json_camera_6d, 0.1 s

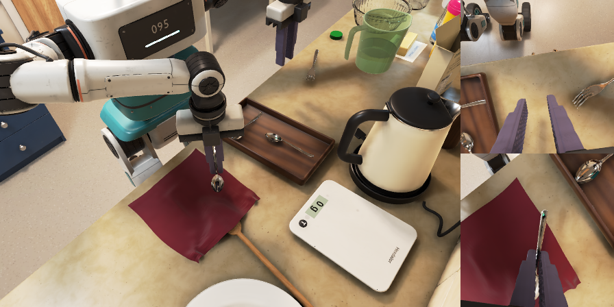R -32 30 769, 5 64 77, 99 -10 2, 6. L 152 -269 932, 5 64 77, 66 -60 46, 30. Base. Camera 672, -5 -64 -77
{"right": {"position": [-0.032, 0.030, 0.769], "rotation": [-0.090, -0.761, 0.642, 0.995, -0.101, 0.019], "gripper": 0.006}, "left": {"position": [0.152, -0.269, 0.932], "rotation": [-0.751, -0.483, 0.449, 0.658, -0.597, 0.458], "gripper": 0.030}, "base": [0.000, 0.000, 0.000]}

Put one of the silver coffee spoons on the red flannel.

{"right": {"position": [-0.061, 0.046, 0.762], "rotation": [0.240, -0.752, 0.615, 0.970, 0.152, -0.192], "gripper": 0.006}, "left": {"position": [0.152, -0.269, 0.932], "rotation": [-0.751, -0.483, 0.450, 0.658, -0.598, 0.457], "gripper": 0.030}, "base": [0.000, 0.000, 0.000]}
